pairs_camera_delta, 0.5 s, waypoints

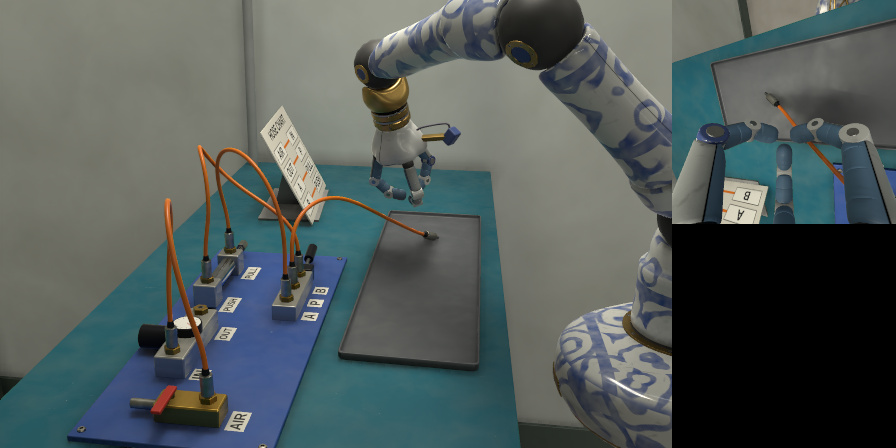R 129 -45 1299, 26 79 56, -70 55 -46, 15, tips 0 -16 133, 14 8 133, -13 8 133. Base. Camera 497, 0 -94 -34

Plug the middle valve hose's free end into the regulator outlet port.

position x=+9 y=+22 z=+36 rotation rx=+1.9 ry=-1.4 rz=-4.4 grip=+1 thumb thumb_x=+0 thumb_y=+0 thumb_z=+0 index index_x=+1 index_y=+0 index_z=+0 middle middle_x=+0 middle_y=+0 middle_z=+0 | base forward=+0 left=+0 turn_left=+0.0
